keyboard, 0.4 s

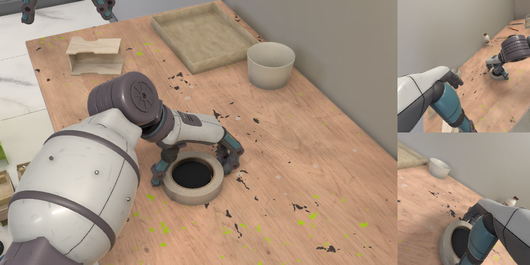R 2 645 614, 7 100 3, 94 -7 33, 114, tips 22 -28 144, 31 106 156, 6 107 155. L -244 402 782, 0 100 0, -99 0 -17, 119, tips 22 14 152, 30 -130 154, 6 -130 154. Camera 671, 0 67 74, 100 0 0

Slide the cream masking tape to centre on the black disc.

R> r15 z5 thumb -1 -12 -11 index -1 30 -8 middle 0 26 -3
